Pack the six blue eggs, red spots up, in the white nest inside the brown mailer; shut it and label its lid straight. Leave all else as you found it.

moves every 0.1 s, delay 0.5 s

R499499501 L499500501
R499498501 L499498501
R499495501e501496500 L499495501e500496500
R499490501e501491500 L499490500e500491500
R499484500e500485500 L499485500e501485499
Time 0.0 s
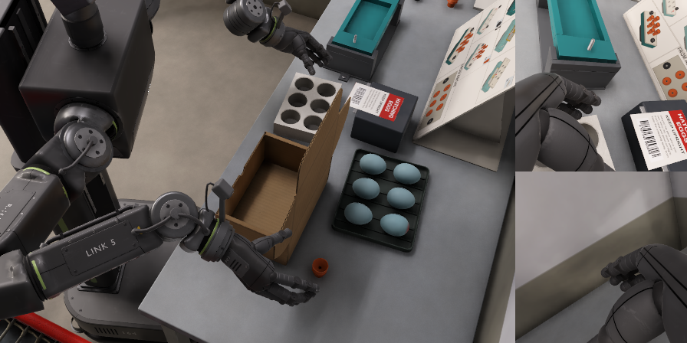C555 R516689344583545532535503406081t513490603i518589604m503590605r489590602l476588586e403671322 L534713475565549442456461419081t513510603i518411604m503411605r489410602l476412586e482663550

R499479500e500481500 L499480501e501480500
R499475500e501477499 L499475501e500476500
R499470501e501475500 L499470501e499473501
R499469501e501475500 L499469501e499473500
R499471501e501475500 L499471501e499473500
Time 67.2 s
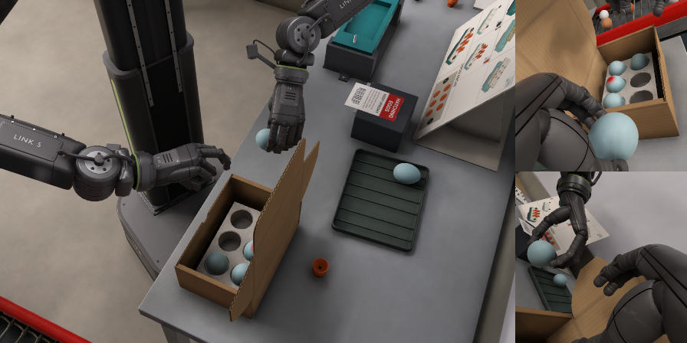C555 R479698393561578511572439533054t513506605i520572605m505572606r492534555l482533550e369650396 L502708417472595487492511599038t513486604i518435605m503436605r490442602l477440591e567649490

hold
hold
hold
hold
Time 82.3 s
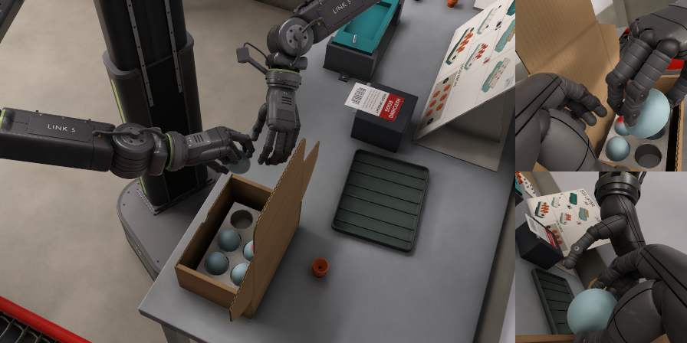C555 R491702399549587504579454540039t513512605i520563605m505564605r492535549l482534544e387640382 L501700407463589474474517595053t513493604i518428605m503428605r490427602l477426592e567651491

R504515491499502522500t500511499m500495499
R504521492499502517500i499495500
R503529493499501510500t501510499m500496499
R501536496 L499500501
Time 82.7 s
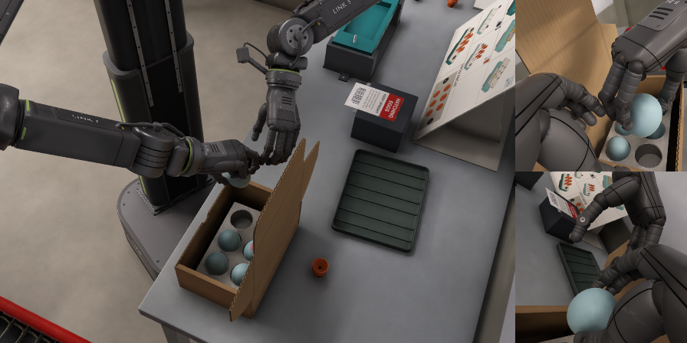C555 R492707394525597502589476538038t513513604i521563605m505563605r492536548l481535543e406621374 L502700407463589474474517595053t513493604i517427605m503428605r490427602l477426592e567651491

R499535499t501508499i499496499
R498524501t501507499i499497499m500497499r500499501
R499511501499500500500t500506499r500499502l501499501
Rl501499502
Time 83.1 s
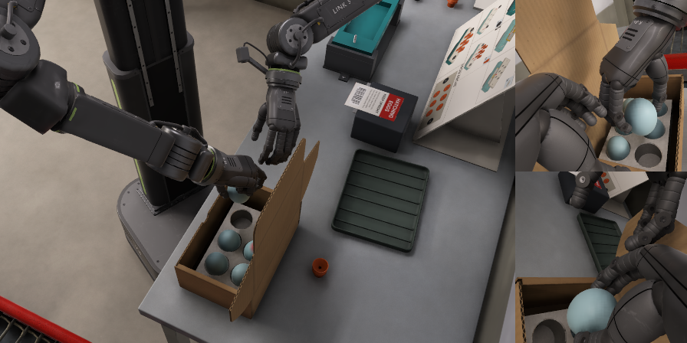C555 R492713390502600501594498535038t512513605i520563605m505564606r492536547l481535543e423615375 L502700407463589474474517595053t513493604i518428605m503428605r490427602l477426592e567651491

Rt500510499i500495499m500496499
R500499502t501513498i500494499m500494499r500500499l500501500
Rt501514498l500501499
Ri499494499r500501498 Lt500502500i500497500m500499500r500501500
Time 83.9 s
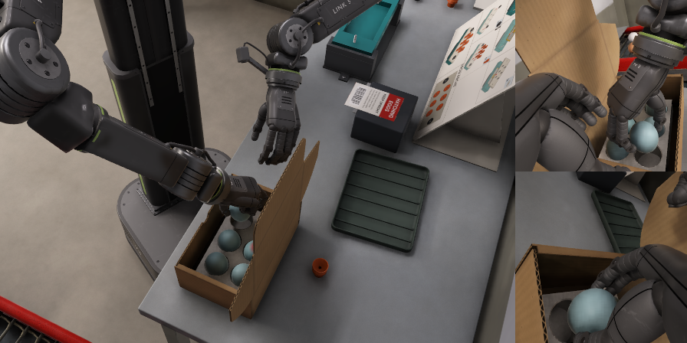C555 R493724389499600500594501535038t512513604i520563605m505564605r492535549l482535544e425623375 L501700407463589474474517595053t513493604i518428605m503428605r490427602l477426592e567651491

Li501495499m501493499r501509474l502517464
Lr501502487l500502478
Ll500499492
Lr500500496
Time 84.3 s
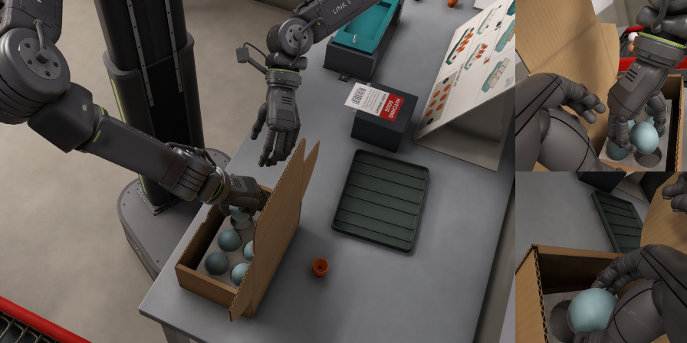C555 R493724389499600500594501535038t512513604i520563605m505564606r492536547l482535543e425623375 L501700407463589474474517595071t513502605i519418606m504420606r491451592l479442592e567651491

R500500501t501512498 L500500502t500493501i500503501m500503500l500499498
R500505502t501511499 L502502508498504497500t500488501i500508501m500508500
R500511502m500495499 L505504516496508494500t500485501i500511501m500512500
R500515503t501510499i500495500 L509506524494513491500t500488500i500512500m500512500
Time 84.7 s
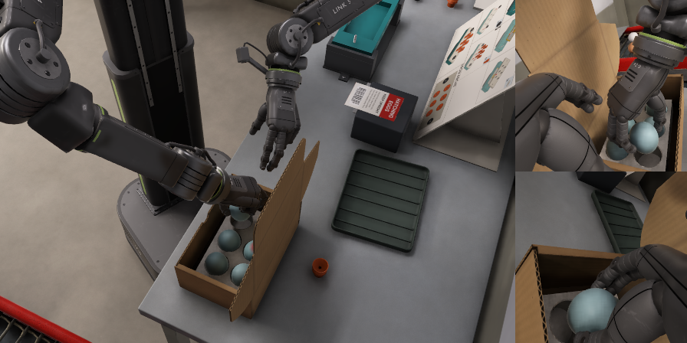C555 R493724389500600500594501535038t512513604i520563605m505564606r492536547l482535543e425623375 L501700407463589474474517595081t513510603i520411604m506411605r492467558l482468553e567651491

R500515502t501508499i500496500m500496499 L512507528493515489500t500494500i500511500m500512500e511490527
R500513502500500500500t500503500i500499500m500499500 L514507529492517488500t500494500i500509500m500505500e511488530
R499512501t500499500i499500500m500501500 L515506529492517487500i500504500m500505500e510486529
R499508501t500499500i500501500m500501500 L516505527492517487500t500496500i500499500m499500500
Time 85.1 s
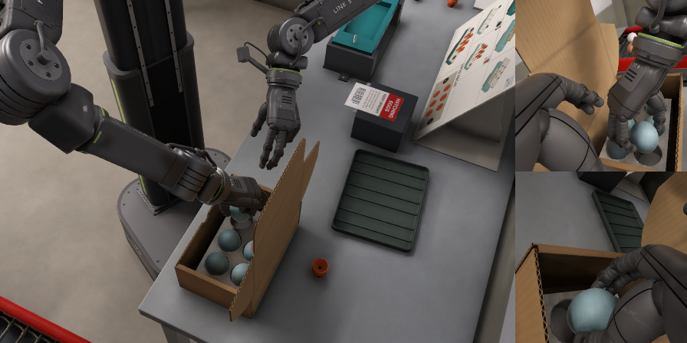C555 R493726390500600500594501535038t513513605i520563605m505564606r492536547l482535543e426624375 L502701409465590474478520596069t513499605i520419606m505418605r492467556l482467550e568651493

Rt500498500i500502500m500502500 L517503525492517487500t500492500i500501500m500503500r500499499l501500499
Rt500498500i500503500m500503500 L519501523493517487500t499500500i500501500m500501500r500499500l501500500
Rt500496500i500505500m500506500r500500501l500500501 L521499521493517488500t500496500i500504500m500503500
Rt500498500r500498503 L523497519493517488500t500503500i500501500
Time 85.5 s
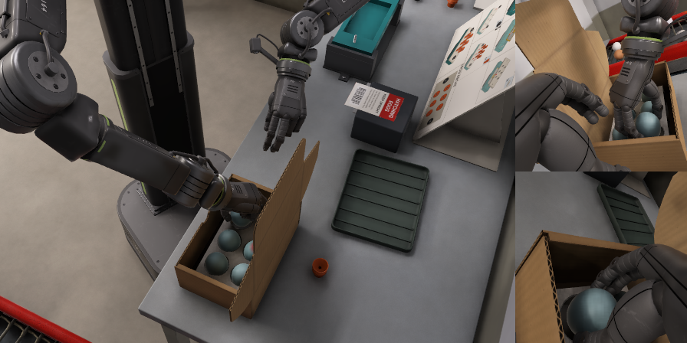C555 R493731390499600500594501535040t513512605i520564606m505564606r492536547l482535543e426630375 L507703418472592471500530595050t513491605i520430606m505428605r492467556l482467550e571648503

R499497501m500503500r500497504l501498504 L525495517492517487500
R499483501r500498505l500499503 L527493515492517487500t500503500
R499467500 L528492513492517487500
R500451497r500499502l501499502 L530490511493517487500
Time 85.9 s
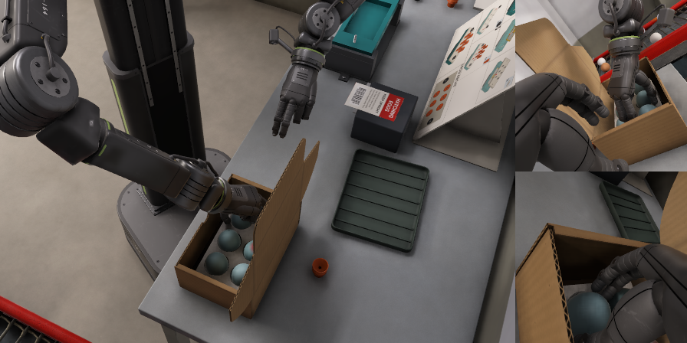C555 R493732390499600500594501535045t513509605i520567606m505568606r492536547l482535543e426631376 L514704426481593468525537590045t512487605i520431606m505430605r492466555l482467550e574642513

R500446495500498499500r500500503l501499503 L531488510493517487500
R500455494498492496500 L533485508493517487500
R499469494497486492500r500500501e468502497 L534483506493517487500
R499480492495482489500r500500501l500500501 L536481503493517487500e500480509
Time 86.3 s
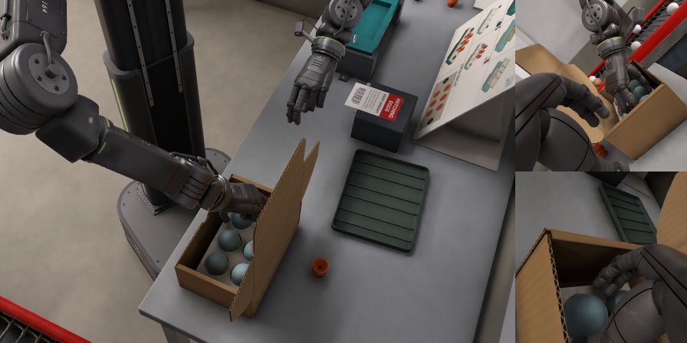C555 R493728390499600500594501535049t513508605i520570606m505571606r492534552l482534547e426626375 L524702432488592462548539578046t513489605i520431606m505431605r492466555l482467550e575635521

R498483490495481488500 L538480501493517487500e499485507
R498483488495481488500e477519500 L539479499493517487500e499491507
R499480488495481488500e473521503 L542476497493517486500e500494504
R499480488495481488500 L544474496493517486500e500495501
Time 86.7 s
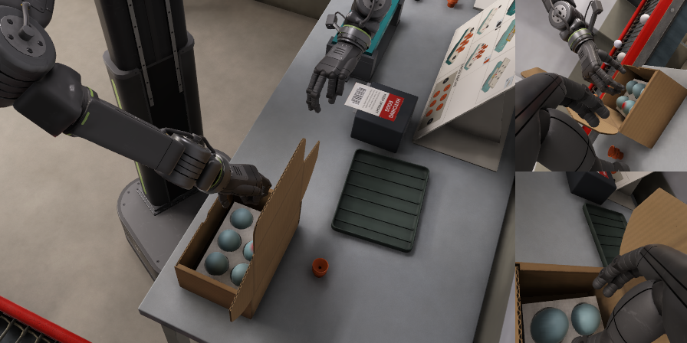C555 R494712388504600498591497542049t513508605i520570606m505571606r492533555l482533550e420615374 L535697435493589455569536563046t512490605i520431606m505431605r492466555l482467550e575626526

R498481487495482489500 L545473495493516487500
R498481487495481488500 L539475494494514489500
R499480487495481488500 L531478494495511491500
R500480488495481488500 L519486496497507494500
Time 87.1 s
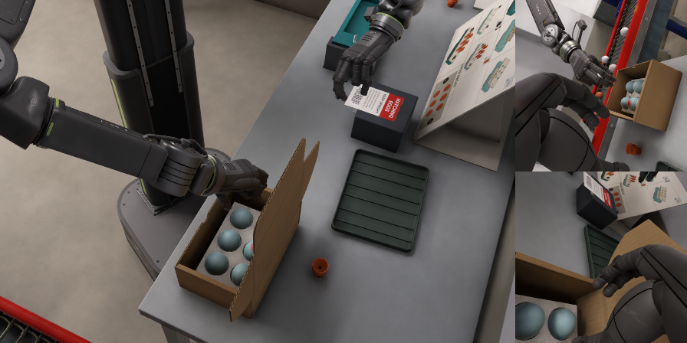C555 R494706384519598495577488562049t513508605i520570606m505571606r492533556l482533550e409622374 L549690434497586449585529543046t512490605i520431606m505431605r492466555l482467550e575622529

R500480488495481488500
R500481488495481488500
R499481488495481489500
R499481487495482489500
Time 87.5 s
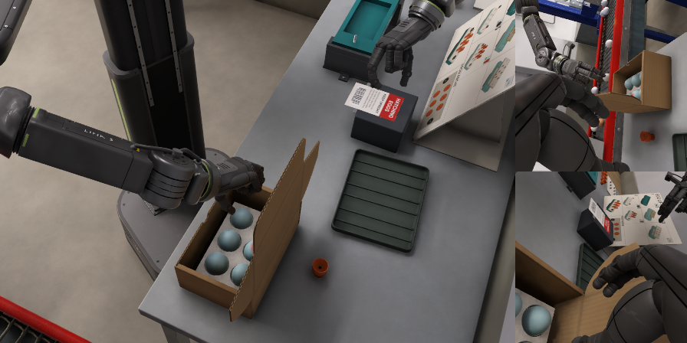C555 R494699379534594495559483579049t513508605i520570606m505571606r492533556l482533550e403628375 L564681432499582443595519526046t512490605i520431606m505431605r492466555l482467550e575620528

R500482488495483489500
R500486490496485491500
R500489493497488493500
hold
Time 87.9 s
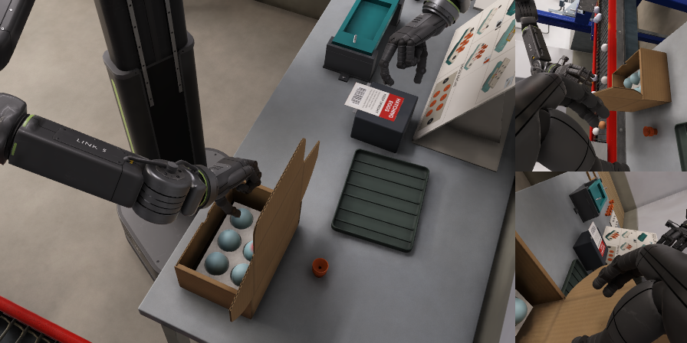C555 R495692375548588499536482591049t513508605i520570606m505571606r492533556l482533550e402631376 L566680431500581442596516522046t512490605i520431606m505431605r492466555l482467550e575619527

R499496499
hold
R499499500
hold
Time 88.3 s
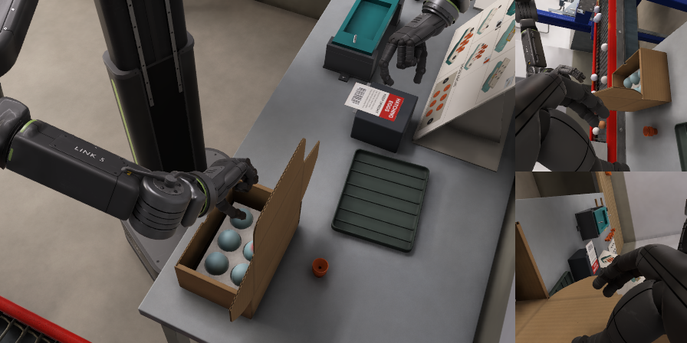C555 R495687371557582505516483597049t513508605i520570606m505571606r492533556l482533550e405631375 L566680431500581442596516523046t512490605i520431606m505431605r492466555l482467550e575619527

hold
hold
hold
L498499501
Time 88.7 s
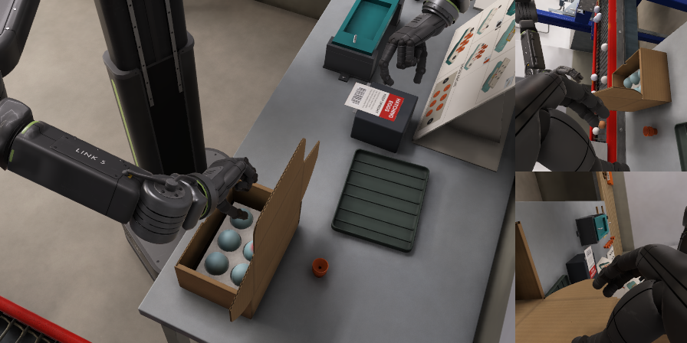C555 R495686371558581505514483598049t513508605i520570606m505571606r492533556l482533550e405631375 L566680431500581442596516523046t512490605i520431606m505431605r492466555l482467550e575619527

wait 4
B500494503
B501485509
L497499499 B501473516
B502462521
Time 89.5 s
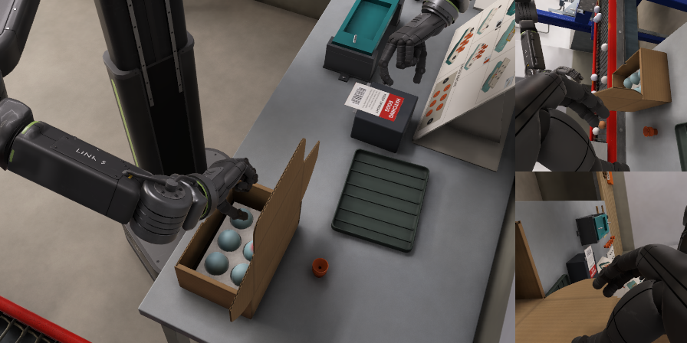C555 R495686371558581505514483598049t513508605i520570606m505571606r492533556l482533550e405631375 L566680431500581442596516523046t512490605i520431606m505431605r492466555l482467550e575619527

B502452526
B503445531
B503440534
B504436536
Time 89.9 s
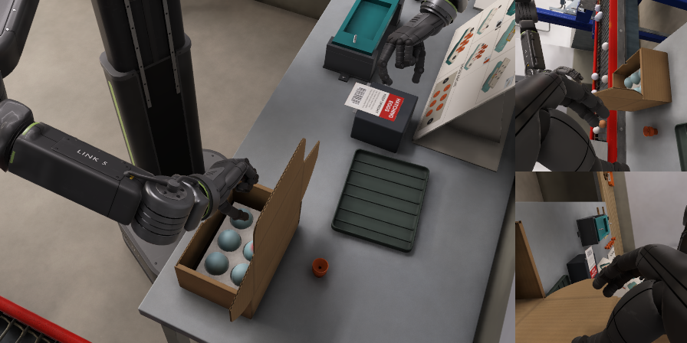C555 R495686369558582507512484598049t513508605i520570606m505571606r492533556l482533550e404631371 L564680432501581441595517525046t512490605i520431606m505431605r492466555l482467550e570619527

B504434538
B504434538
B504436536
B504440533
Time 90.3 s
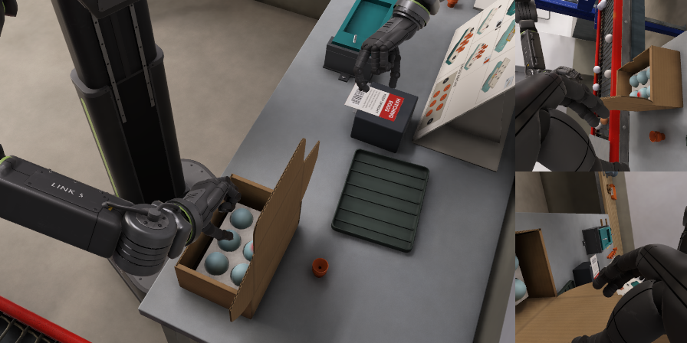C555 R487686359557581512504483599049t513508605i520570606m505571606r492533556l482533550e398631354 L551680427506581442593516533046t512490605i520431606m505431605r492466555l482467550e550619523

B503446530
B502455526
B502465521
B501475514
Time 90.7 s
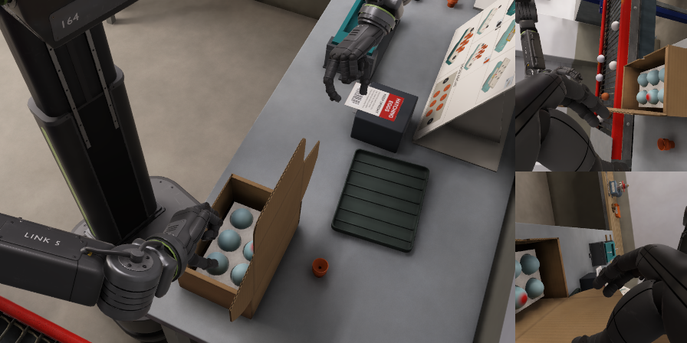C555 R481686347556581518493483598049t513508605i520570606m505571606r492533556l482533550e393631332 L537680421512581443589516543046t512490605i520431606m505431605r492466555l482467550e526619516

B500486508
hold
hold
L500500503
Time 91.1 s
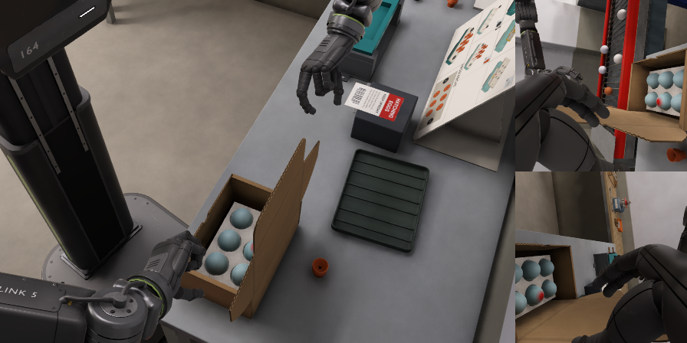C555 R477686336554581522485483597049t513508605i520570606m505571606r492533556l482533550e390631316 L527679415517581444585516549046t512490605i520431606m505431605r492466555l482467550e509619510

hold
hold
hold
hold
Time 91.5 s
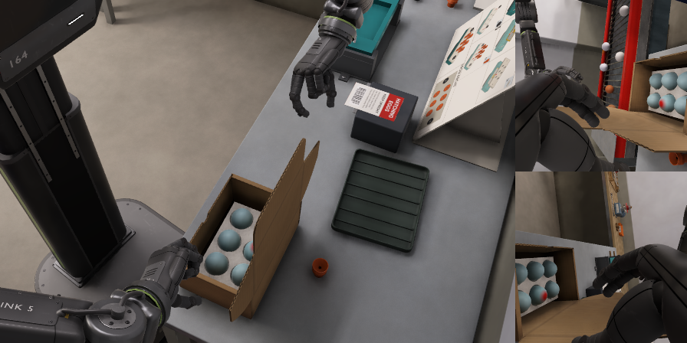C555 R477686336554581523484483597049t513508605i520570606m505571606r492533556l482533550e390631313 L526680415518581444585516551046t512490605i520431606m505431605r492466555l482467550e506619509

hold
hold
R509500500t500502500i500498500m500497500 L498505492t500497500i500503500m500503500
R519501498i500499500m500498499 L496510482t500496500i500502500m500502500
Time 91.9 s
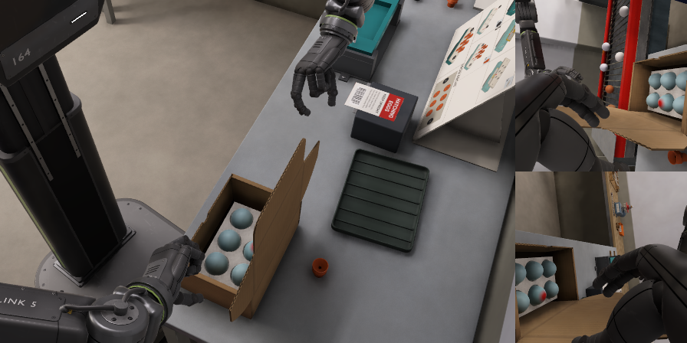C555 R477686336554581523484483597049t513508605i520570606m505571606r492533556l482533550e390631313 L526680415518581444585516551046t512490605i520431606m505431605r492466555l482467550e506619509

R530503496t501510499i499495499m500494498r500501498l500500499 L495516474t501488498i500506499m500505499r500500498l500500499
R533505495t500504500i500496500m500495500r500501500l500501500 L496519472t500497500i500504500m500504500r500501500l500501500
R530509496t500504500i500495500m500495500l500501500 L496520476t500496500i500505500m500505500
R522512498499500499500t499503500i500495500m500496501l500500501 L496519483t499498500i500504500m500504500r500500501l500500501
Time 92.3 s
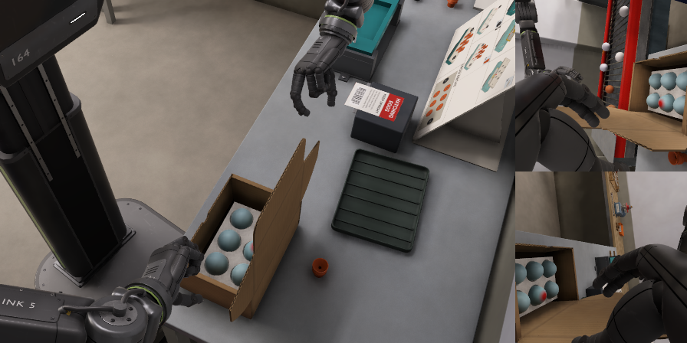C555 R478686336554581523484483597049t513509605i520569606m505570606r492533556l482533550e391631313 L526680414518581444585516551045t512489605i520432606m505432605r492466555l482467550e506620509

R512515500i500495500m500495500 L496519491t500497500i500505500m500505500
R505517500t500504500i500495500m500495500 L497519496t500497500i500505500m500505500
R501519500t500504500i500495500m500495500 L498520499t500497500i500505500m500504500
R499519500500501500500t500504500i500495500m500495500 L499519500t500497500i500505500m500505500
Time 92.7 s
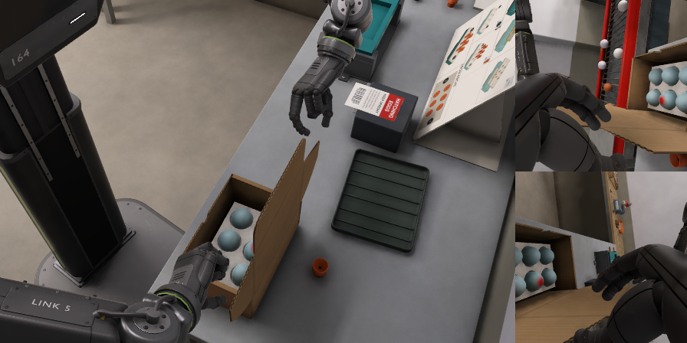C555 R489688334553581523484483597037t513514604i520565605m505564605r492534555l482533550e403634317 L525687405517581444585517550033t513483604i520437605m505437605r492467555l482468550e510622500

R498513501500502500500t500504500i500495500m500495500 L498514500500499500500t500501500i500505500m501500500
R497506502501503501500t500499500i500495500m500500499 L497507500500498501500i500505500m500499500
R496501502501505502500i500495500m500501500 L495501501500495502500i500505500
R494500504502507503500i500495500 L494499502500493503500i500505500
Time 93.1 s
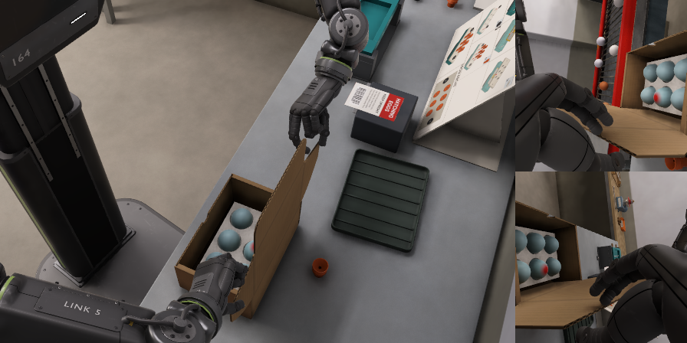C555 R493694334554581523484484597027t513518604i520558605m505558605r492534556l482533551e408638320 L525693403517581444585517551024t512479604i520443605m505442605r492466556l482467550e511625496

R493499505503510503500i500495500 L492499502500490504500i500505500
R492499506505513504500i500495500 L490499502500487506500i500505500
R491499507506515504500i500495500 L488499502500485507500i500506500
R491499508506516504500i500494500 L488499501500484507500t501497500i500503500m500501500
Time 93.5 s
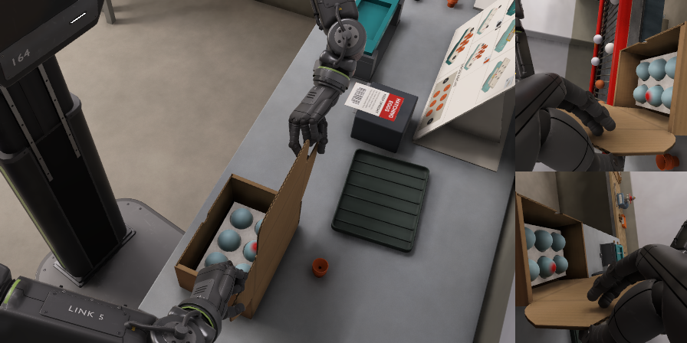C555 R492697334554581522487483598023t511519604i520552605m506557605r492534556l482533551e407639320 L524697402518581445583517552022t512480604i520449605m505442605r492466556l482467550e511627496

R491499510506517504500t502505499i499497499m500498499 L487499501500483507500t502488498i499504498m500505499r500500498l500500498
R491499511506518504500t503515497i498495497m499493498r500500498l500500498 L486499499500482508500t503480495i498506496m500509497
R492499512507519504500t503523494i498493496m499490496 L486499498500481508500t504477493i498507496m499511496r500500497l501500498
R493499513507520504500t502513498i499498499m499494498r500500497l501500498 L486499497499480508500i499506497m499512495l501500498
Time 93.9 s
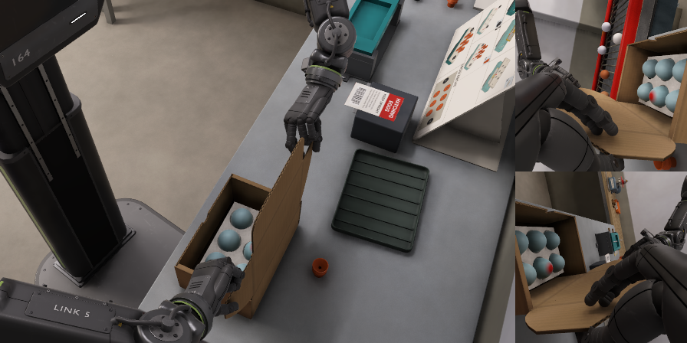C555 R490697336553583518501478598022t511518604i520547606m506558606r492534556l482533551e401639317 L522697403520583447574522564021t511481604i520455606m505442605r492466556l482467550e510627500

R494499514507520504500t501505499m500494498l501500498 L486498496499480507500t503484495i499506498m499513495r500500498
R495499515506519504500t502505499i500499500m500492498r500500498 L486498495499480507500i498507497r500500498l500500498
R497499515504516503500t502508498i500498499m500493498r500500498l500500498 L486498493500484505500t504484494i498507497m499512495r500500498l500500498
R498499516501512503500t502507499i500499500m500497499r500500498l500500498 L486499491501488503500t504482494i498507498m499511496r500500498
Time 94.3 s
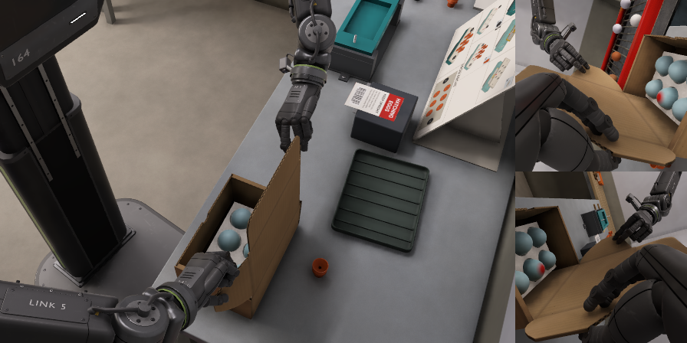C555 R487697339552585513523472593010t512525603i518540603m505555605r492534554l482533549e393638315 L517697403523585452556528578007t511472603i518461603m506444605r492466554l482467549e509627503

R500500517498508502500i500499501m500497500r499500498 L486499489503493500500t505482493i498508497r500500498l500500498
R502499518496505502500t502508498i500497500m500497499r499500498l500500498 L487499487504495498500t504482493r500500498
R504499518495503502500t502509497i499494498m500496499r500500498 L490499486504497497500t504481493i496510495r500499498l500499498
R505499516495502502500t502511496i498493496m499496498r500501498l500501498 L492499487504498497500i497512494m500506499
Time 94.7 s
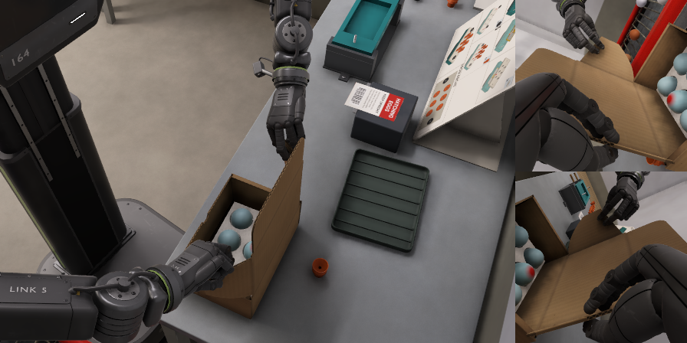C555 R486697343550587507545467583005t511527603i518539603m505550604r492534552l483533547e388636313 L513697401526587457534533588003t511471603i518463603m505449604r492466551l482467546e508628504

R505499513496501502500t502513495i498492496m499496498r500501498 L494500489504499498500i497513493m500504499
R504499510t502515494i497491495 L495500490503499499500
R503499507498500501500t502515494i497490495m500497499r500501499l500501499 L496500492502499499500t503481492i495514492m500502499r500499499l500499499
R502500506t502518493i494489495m500496499 L497500494
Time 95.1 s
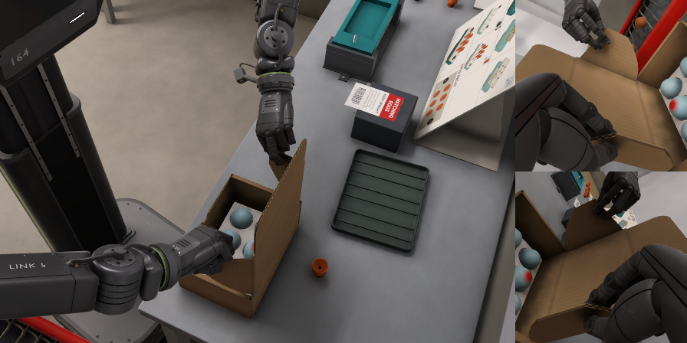C555 R486697349548588500553471580001t512529603i519539604m505547603r492534549l482533545e391630313 L509697397530588463528529592000t511470603i518462604m504454602r492466549l482467544e511626498

Ri494488494 Li495515492m501500500
R501499502500500500500i496485493r500501499
Rm500497499
Lt501482493i495515492m499504498r499499499
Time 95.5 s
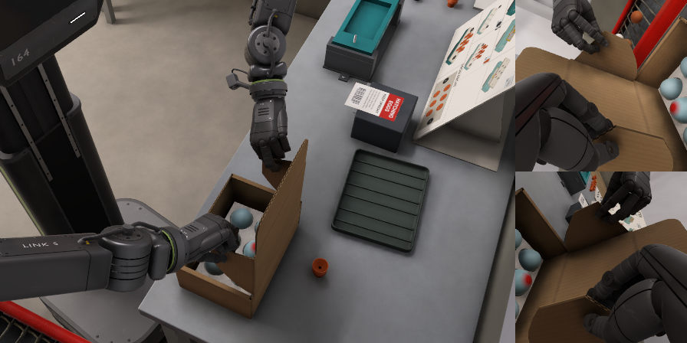C555 R488697352546589496554475580000t512530603i521539604m504544602r492535548l482534543e396625314 L508697394532589467527525593000t512470603i519461604m504456603r492465548l482466543e513623492

R500500501
hold
R498501502499499498500 L498502501499501498500
R496503503497499495500 L495504502498502495500
R491507505495498491500 L491507505496502491500
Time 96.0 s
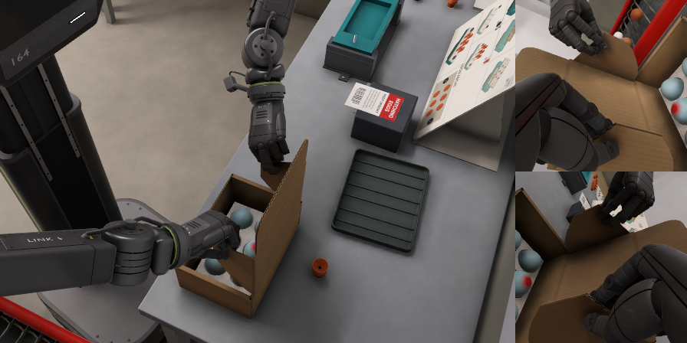C555 R488697353546589496555476580000t512530603i519539604m505543602r492536547l482535543e398624314 L507697393533589468526524593000t513470603i519461605m505456603r492465547l482465543e513623490

R486510507493497487500 L487510507495503487500
R483513508492497485500t502519493i495485492 L484514509494503484500i495516492
R482515508491497483500 L482516509493503482500
R482517508490497483500 L483518508493503481500
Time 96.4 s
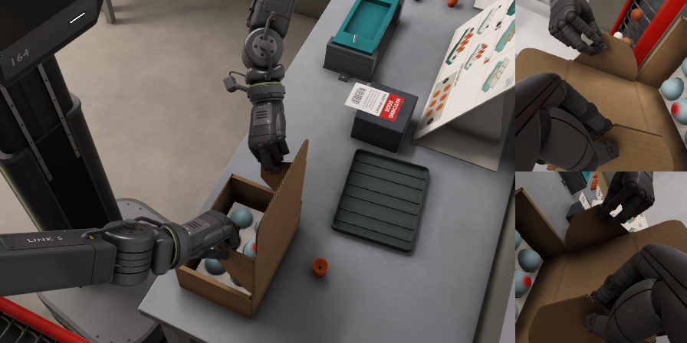C555 R488697353547588495554476581000t512530603i519539604m505542602r492536547l482535543e397625314 L507697393534588467527524593000t512470604i519461604m504457602r491464547l482465543e513624491

R483519508489497483500 L484519508493503481500t502480492m501501499
R485520507489497483500 L486520508493503481500
R486520506490497483500m500499500 L488521508494503482500
R487519503490497485500 L490520509494503483500
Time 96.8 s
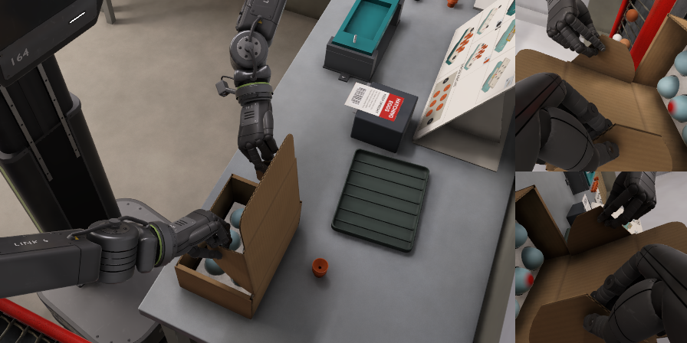C555 R484700355559580490548475584000t512529603i519539604m505542602r492536547l482535543e389633313 L503700395546580462533525591000t512471604i519462604m504457602r491464547l482465543e511633495

R487518499491498487500t502515495i496488494m501500500 L492518509495502485500m499500500e494519497
R489516497492499490500t500505499i499496499m500500499 L494515508496502488500
R491513497494500492500t500499500i500501500 L496513506498502491500
R495509498t500499500m500501500 L498508503499501494500
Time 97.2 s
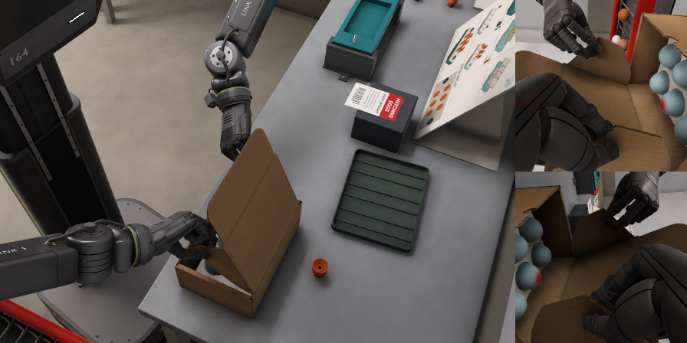C555 R479706357574565483540476588000t512529604i519539604m505542602r492536547l482535543e376651317 L498706398561565454541524588000t512471604i519462604m505458601r491464547l482465543e508643496

R497505498t500498499i500502500m500502500 Lt502481493i495516491
Rt500498499i500502500m500503500
R497499500t501494500i500507500m500507501r500499501l500500501
R486492504t501492501i500518500m500512502l501498502
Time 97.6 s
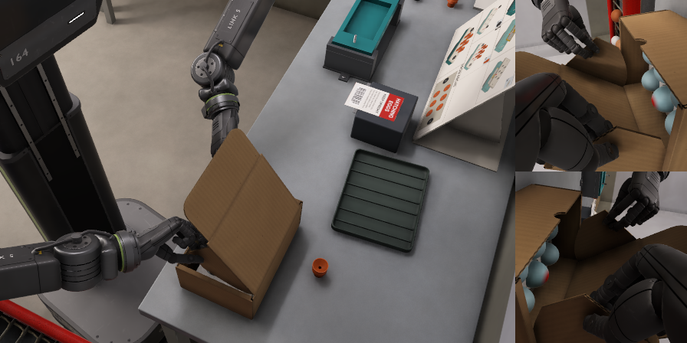C555 R476711358584551480535479591000t511528604i519539604m505542602r492536547l482535543e362670330 L496711401570551450547521586000t511471604i519462604m504457602r491464547l482465543e506649496

R474484511t501495502i500515501m500510503r500498505l500498504
R469478522505502499500t501499501i500511501m500507502r500499504l500499503 Li494517490
R473475532512504498500l500500502
R482476539517506497500m500502501r500500502l500501503
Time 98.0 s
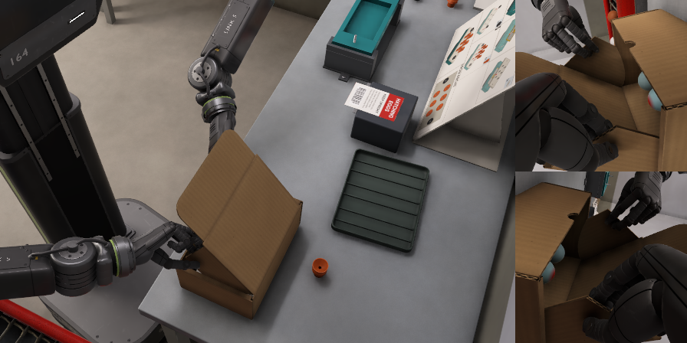C555 R475712357585548479534480592004t511526603i519541605m505545602r492536547l482535543e361673333 L495712401572548449548520586000t511470604i519461604m504457602r491464547l482465543e506650495

R490477542520507496500
R495479540521508496500r500500502
R497479537521509496500t500498500i500502500m500503500
R499480532521509497500t500495500i500505500m500505500r500500502e498517517
